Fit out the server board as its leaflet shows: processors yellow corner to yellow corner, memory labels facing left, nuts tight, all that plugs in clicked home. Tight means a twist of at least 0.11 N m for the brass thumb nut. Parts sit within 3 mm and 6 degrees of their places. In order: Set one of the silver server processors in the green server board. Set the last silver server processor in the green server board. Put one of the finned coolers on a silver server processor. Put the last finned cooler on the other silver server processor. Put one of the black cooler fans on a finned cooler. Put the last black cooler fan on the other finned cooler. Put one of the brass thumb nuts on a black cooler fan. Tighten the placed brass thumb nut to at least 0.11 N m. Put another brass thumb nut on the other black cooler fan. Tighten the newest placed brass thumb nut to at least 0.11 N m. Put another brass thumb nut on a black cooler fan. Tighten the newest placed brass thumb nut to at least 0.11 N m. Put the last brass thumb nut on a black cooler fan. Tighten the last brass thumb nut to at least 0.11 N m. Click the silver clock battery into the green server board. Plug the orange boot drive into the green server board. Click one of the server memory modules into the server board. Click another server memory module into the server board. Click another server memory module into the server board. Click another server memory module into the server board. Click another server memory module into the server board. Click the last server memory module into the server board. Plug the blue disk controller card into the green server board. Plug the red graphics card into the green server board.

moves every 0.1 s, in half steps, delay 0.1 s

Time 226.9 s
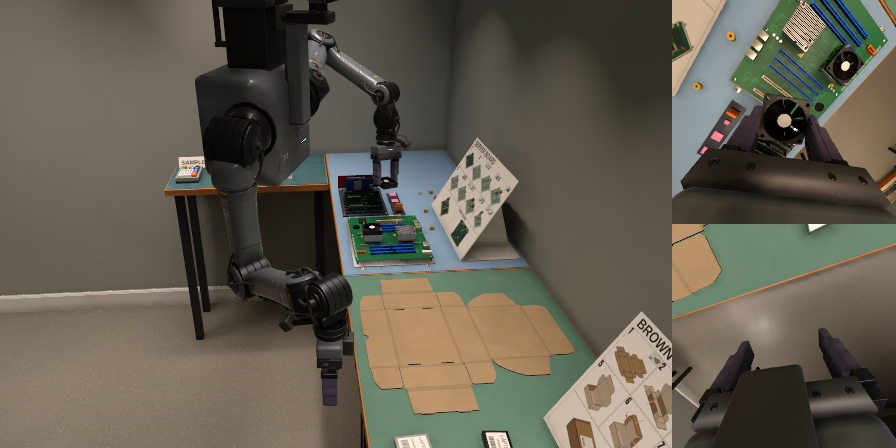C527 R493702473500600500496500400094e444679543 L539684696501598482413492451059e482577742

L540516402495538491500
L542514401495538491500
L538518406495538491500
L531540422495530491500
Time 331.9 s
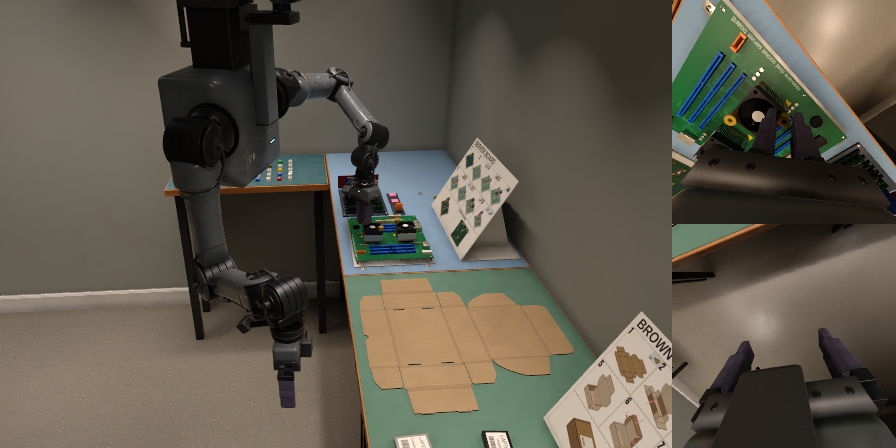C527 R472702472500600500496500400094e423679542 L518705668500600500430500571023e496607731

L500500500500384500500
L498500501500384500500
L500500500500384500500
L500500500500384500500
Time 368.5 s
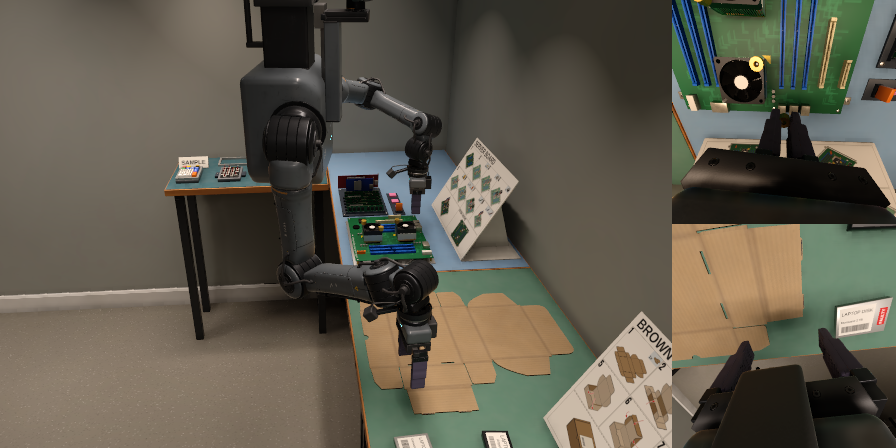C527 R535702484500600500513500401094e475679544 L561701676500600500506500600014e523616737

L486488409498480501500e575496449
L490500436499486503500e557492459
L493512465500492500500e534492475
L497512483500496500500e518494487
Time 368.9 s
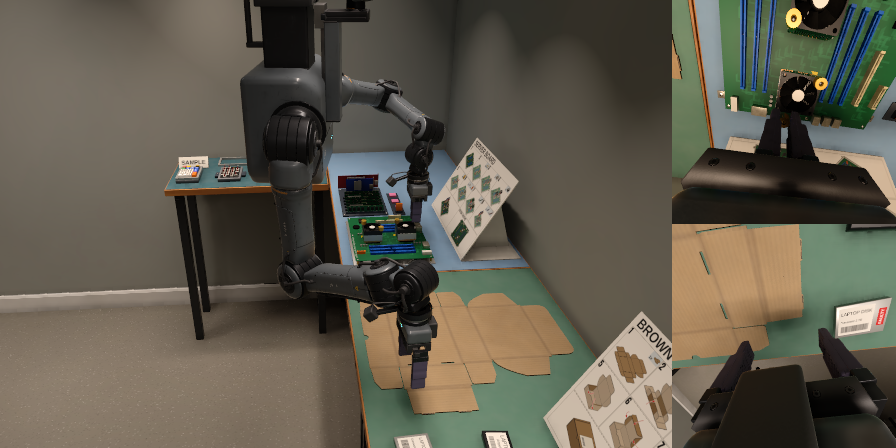C527 R535702484500600499513499401094e474679544 L559700659500600500494500600014e538616727

L498506492e510492494
hold
hold
L500500500
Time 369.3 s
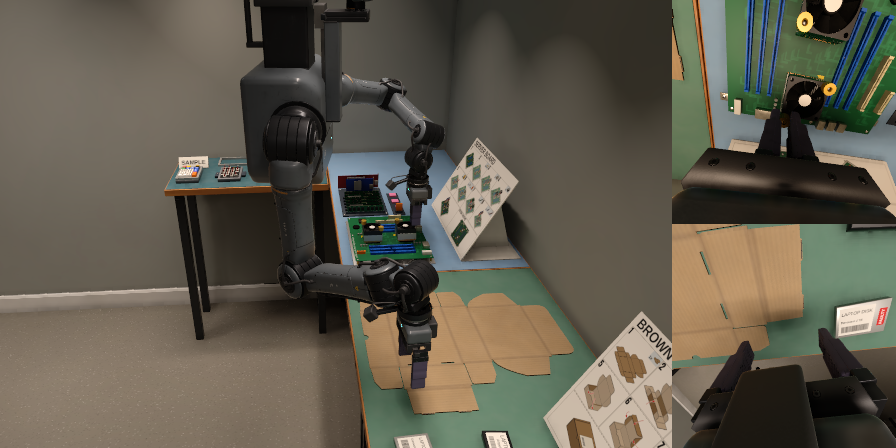C527 R535702484500600500513500401094e475679544 L559702658500600500493500600014e541614725

hold
hold
L500508500
L500514500e502500499
L500516500e505494497
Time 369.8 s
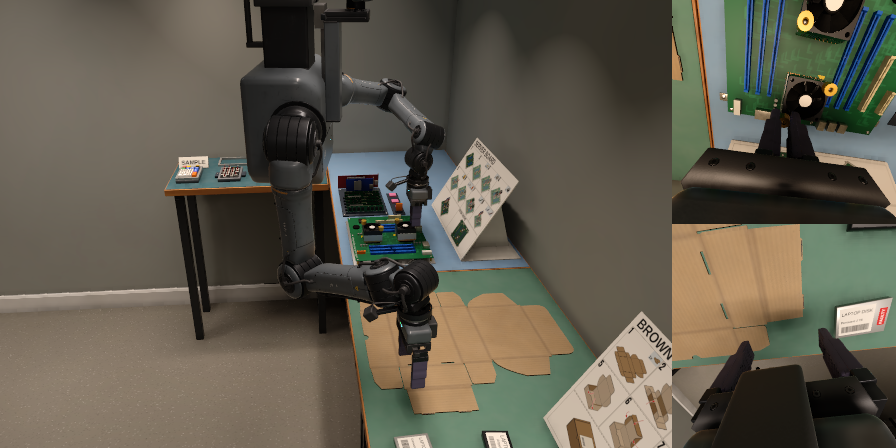C527 R535702484500600500513500401094e475679544 L559703658500600500493500600014e541615725

L503514501e505494497
L503508501e502498499
L500504500e500500500
L500502500
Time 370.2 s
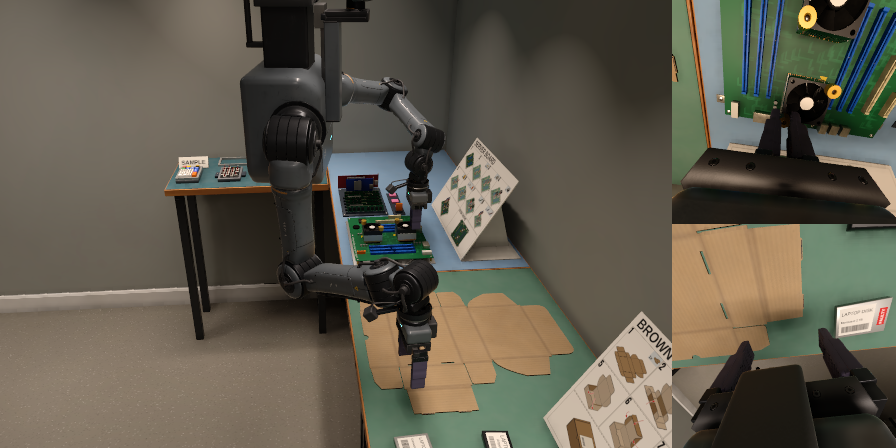C527 R535702484500600500513500401094e475679544 L559705658500600500493500600014e542614724

hold
L500502500499508498500
L500502500499546498500e506482499
L500502500500588500500
L500502500500606500500
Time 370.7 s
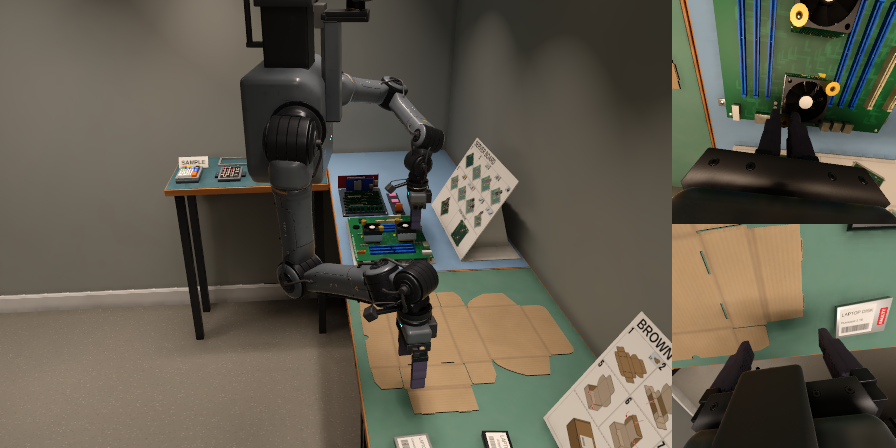C527 R535702484500600500513500401094e475679544 L559705658500600500508500600014e543612725

L500502500500610500500e506492494
L500502500500612500500
L500502500500612500500
L500502500502612499500e509488495
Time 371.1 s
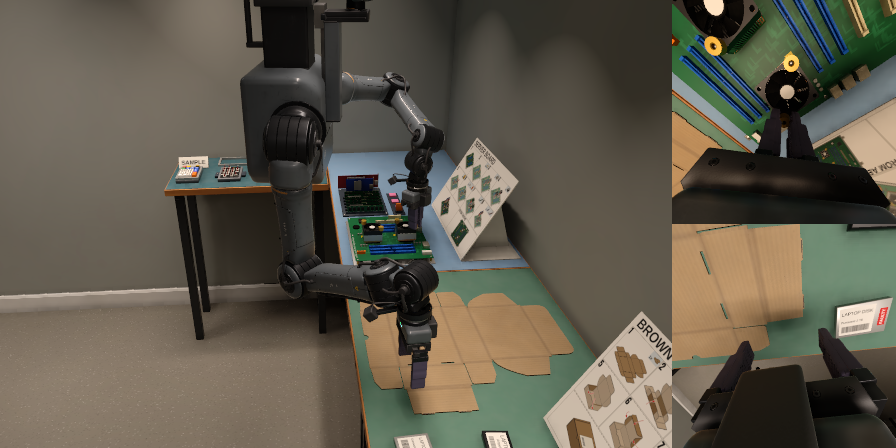C527 R535702484500600500513500401094e475679544 L559705658500600500579500562014e544610724

L500502500502610499500
L500502500500610500500
L500502500500610500500
L500502500500610500500
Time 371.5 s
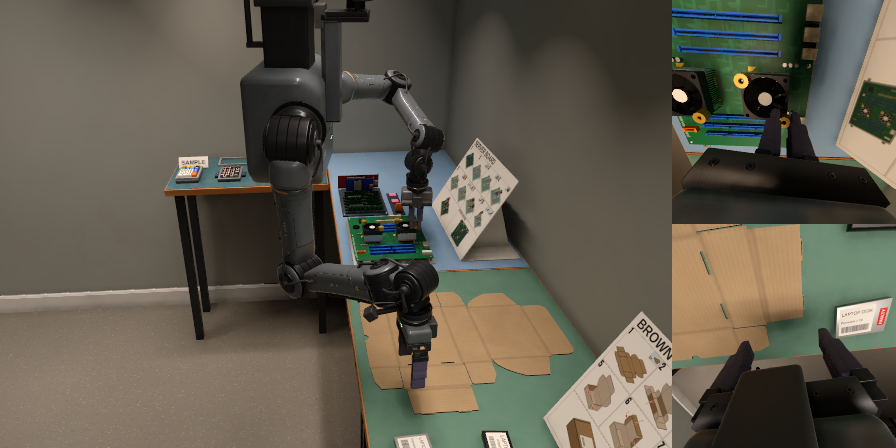C527 R535702484500600500513500401094e475679544 L559705658500600500598500482014e545608724

L500502500500612500500e505490497
L500502500500610500500
L500502500500610500500
L500502500500610500500
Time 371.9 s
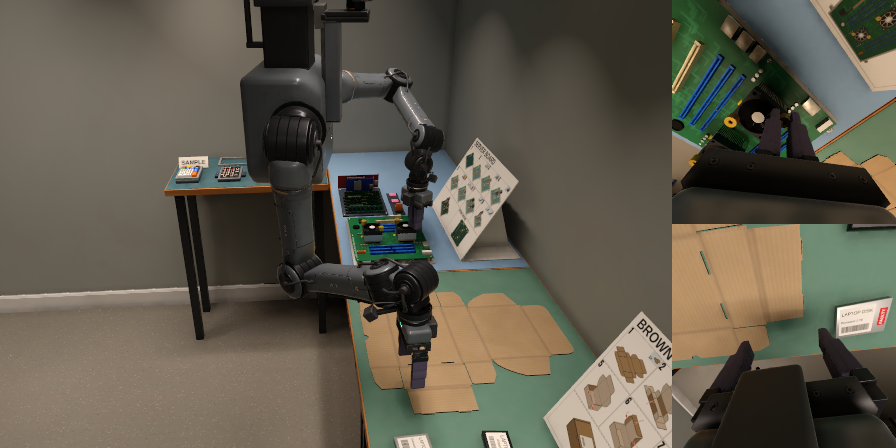C527 R535702484500600500513500401094e475679544 L559705658500600500552500415014e546606723

L500502500500610500500e507486496
L500500500500610500500
L500500500500610500500
L500500500500610500500
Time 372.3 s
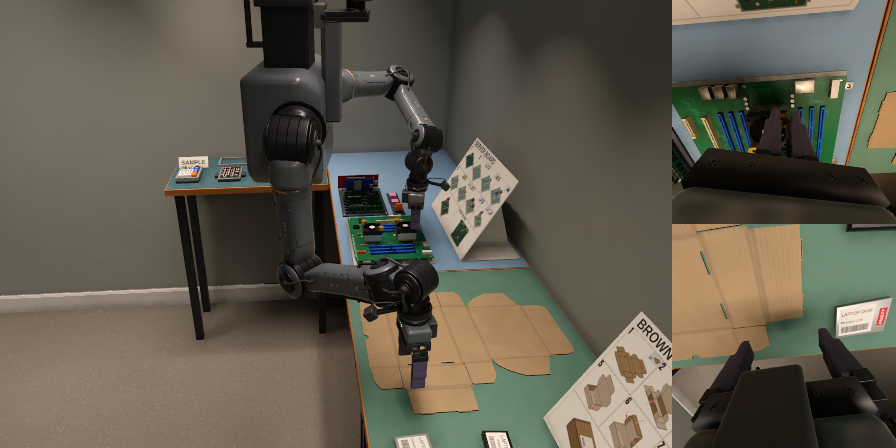C527 R535702484500600500513500401094e475679544 L559705658500600500471500404014e547604722

L500500500500610500500
L500500500500612500500
L500500500500610500500
L500500500500610500500
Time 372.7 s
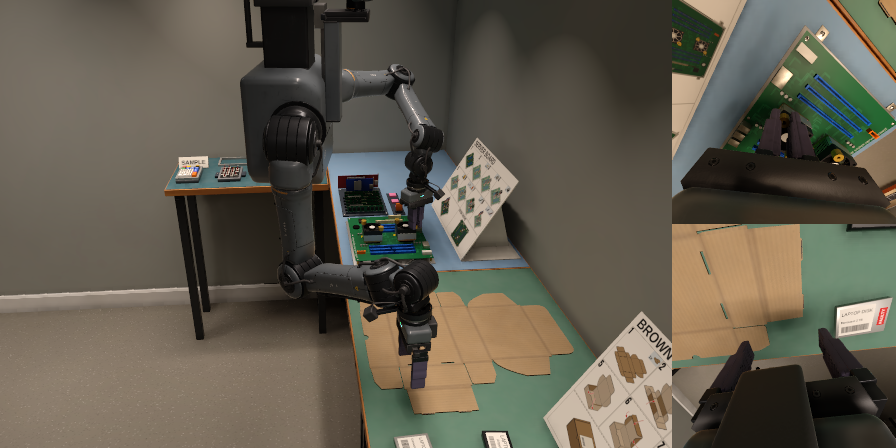C527 R535702484500600500513500401094e475679544 L559705658500600500409500458014e547603722

L500500500500610500500
L500500500500610500500
L500500500500610500500e505486497
L500500500500610500500
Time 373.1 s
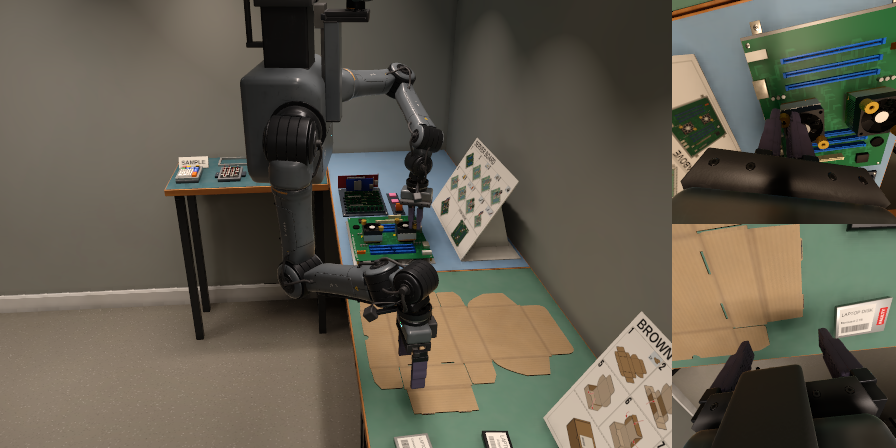C527 R535702484500600500513500401094e475679544 L559705658500600500408500540014e548602722

L500500500500604500510
L500500500500564500509
L500500500500522500500
hold
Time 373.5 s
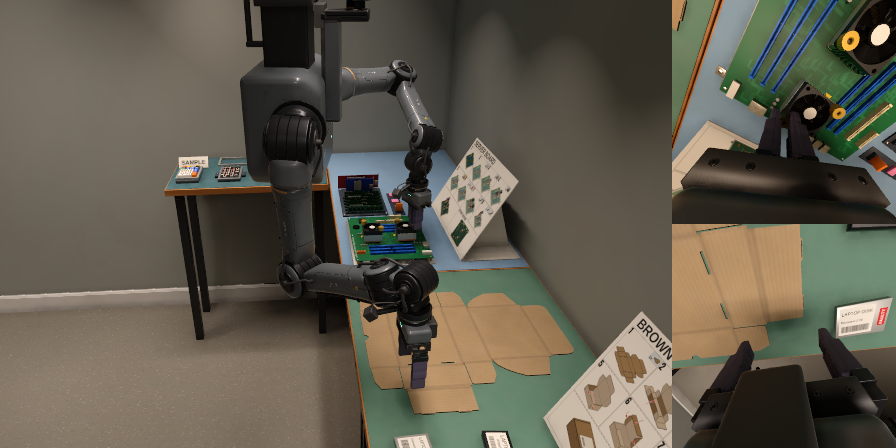C527 R535702484500600500513500401094e474679544 L559705658500600500455500589014e549600721

hold
hold
hold
hold
L500500500500450500500
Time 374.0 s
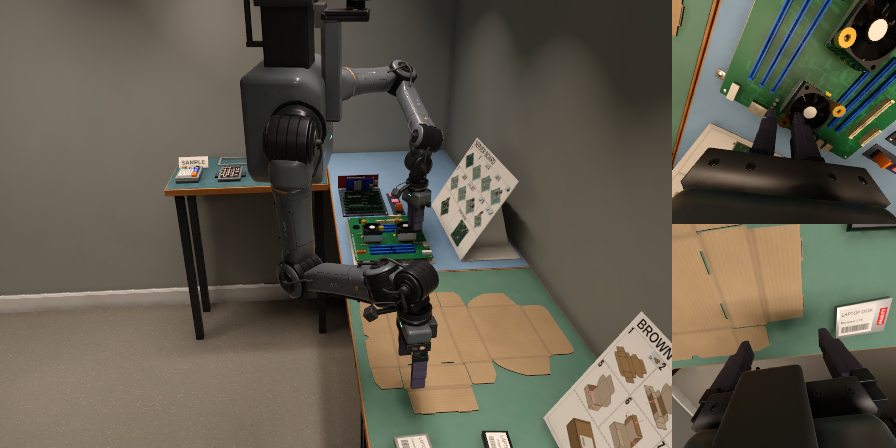C527 R535702484500600500513500401094e474679544 L559705658500600500456500590023e549600721

L500500500500402500500e498506501
L500500500500386500500
L500500500500384500500
L500500500500384500500
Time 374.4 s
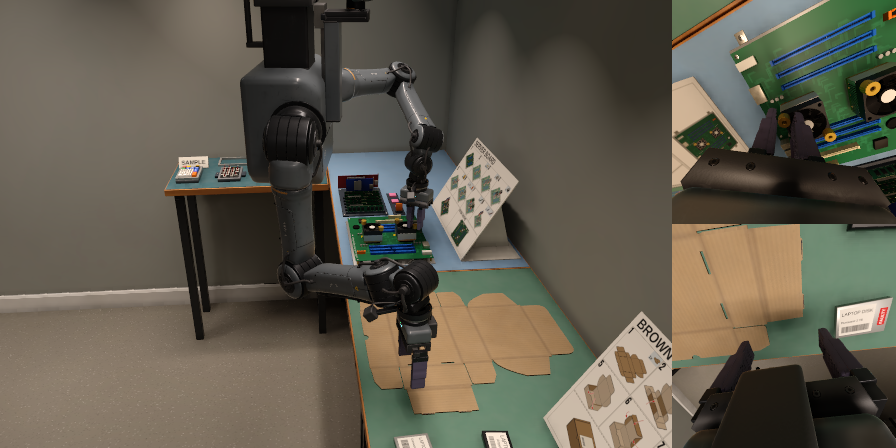C527 R535702484500600500513500401094e475679544 L559705658500600500409500541023e548601721

L500500500500384500500e496508505
L500500500500384500500
L502500499500386500500
L500500500500386500500e496506505
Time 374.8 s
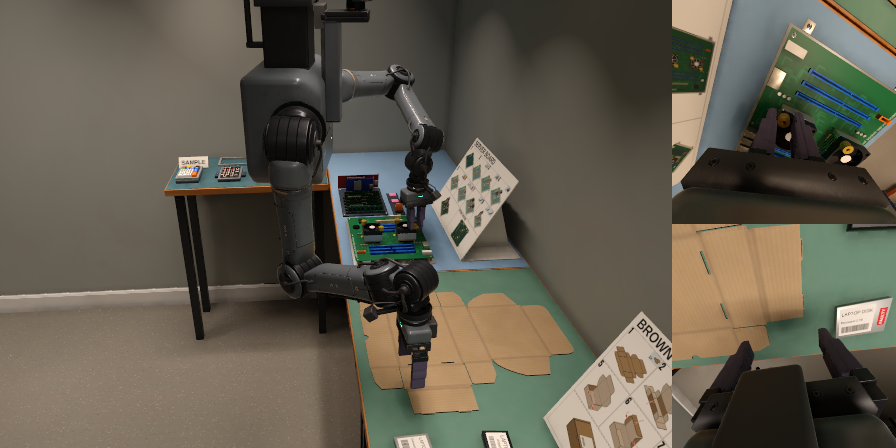C527 R535702484500600500513500401094e475679544 L559705658500600500411500455023e547604722

L500500500500384500500
L500500500500384500500
L500500500500384500500
L500500500500384500500e497506502
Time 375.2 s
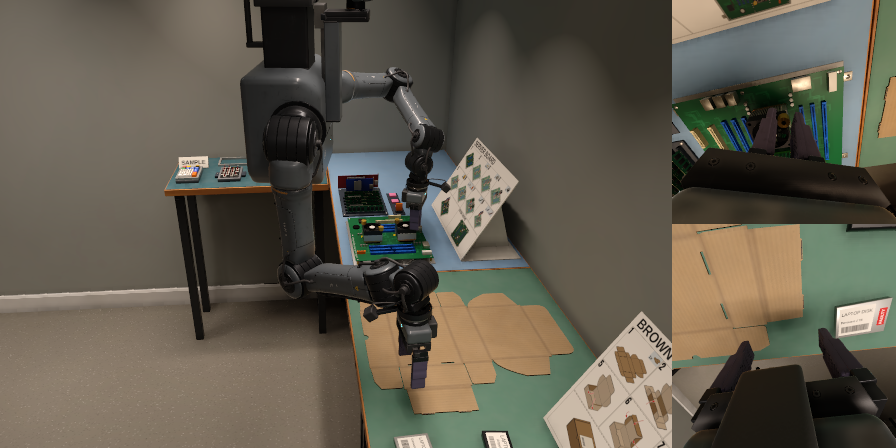C527 R535702484500600500513500401094e475679544 L559705658500600500478500402023e546606723

L500500500500384500500
L500500500500384500500
L498500501500386500500e497506502
L498500501500386500500
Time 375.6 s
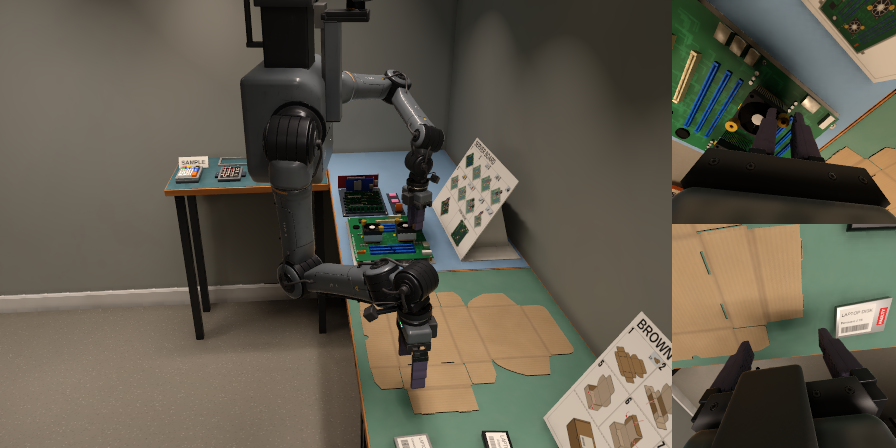C527 R535702484500600500513500401094e475679544 L559705658500600500562500421023e545608724

L502500499500384500500
L500500500500384500500
L500500500500384500500e499504498
L500500500501384502500
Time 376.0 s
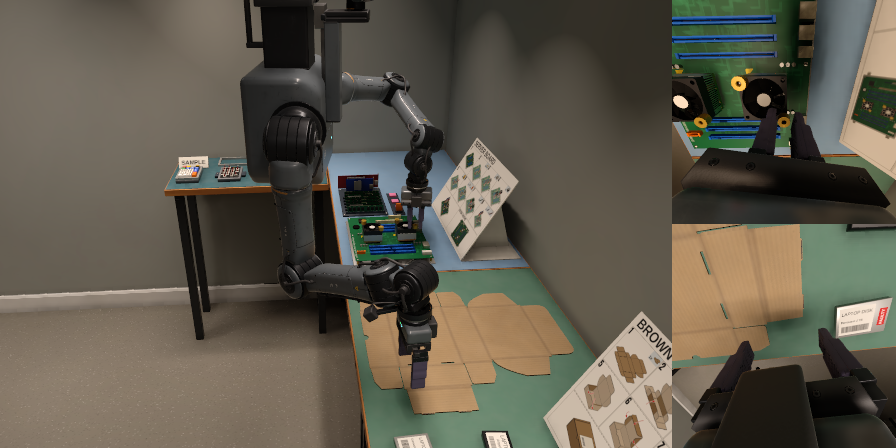C527 R535702484500600500513500401094e475679544 L559705658500600500600500497023e544610724

L500500500500384500500
L499500498500384500500
L500500500500386500500e498506501
L500500500500386500500
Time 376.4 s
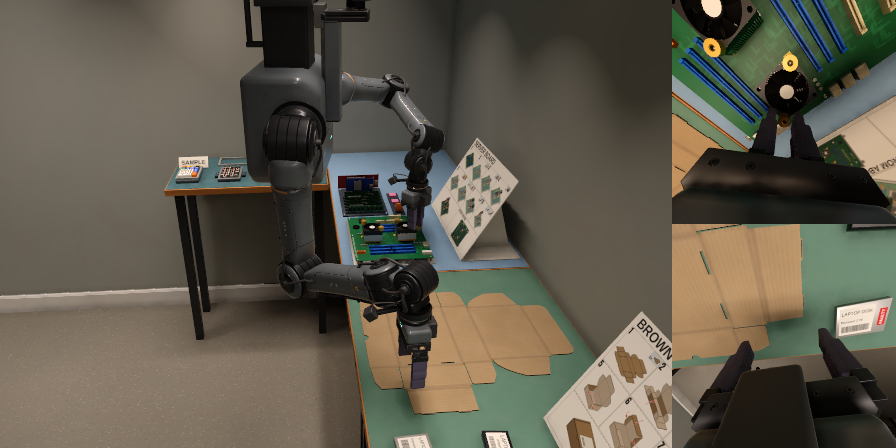C527 R535702484500600500513500401094e475679544 L559705658500600500565500576023e543611724

L500498500500392500486
L500500500498432501500
L500500500
L498500501500498500500
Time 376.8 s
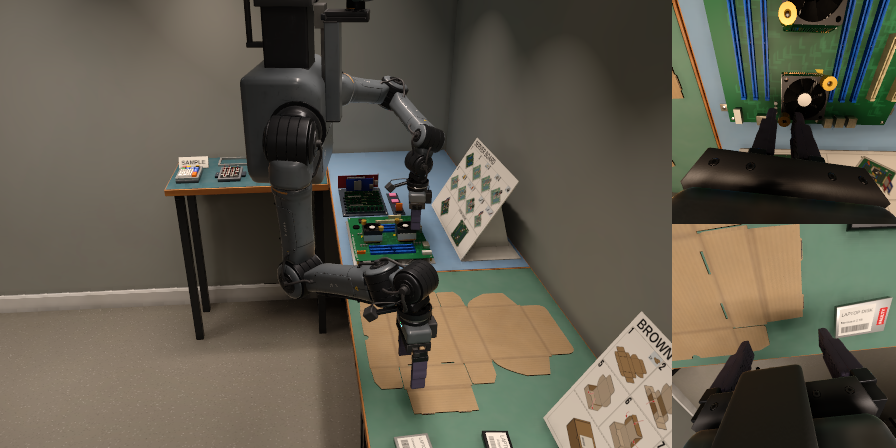C527 R535702484500600500513500401094e475679544 L559705658500600500508500600023e542613725

hold
hold
hold
hold
L500500500500548500500e505490497
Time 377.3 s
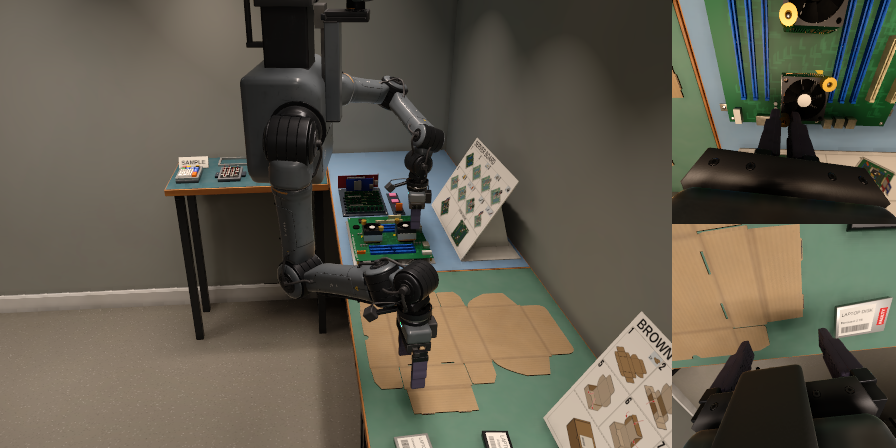C527 R535702484500600500513500401094e475679544 L559705658500600500509500600015e542613725

L500500500500598500500
L500500500500614500500
L500500500500616500500
L500500500500616500500e508490493
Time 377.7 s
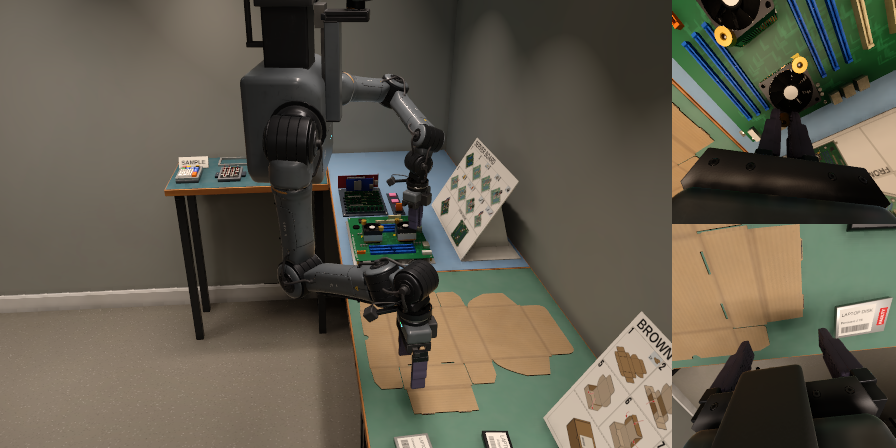C527 R535702484500600500513500401094e475679544 L559705658500600500570500571014e543611725

L500500500500614500500
L500500500500616500500
L500500500500616500500
L500500500500616500500e505490497
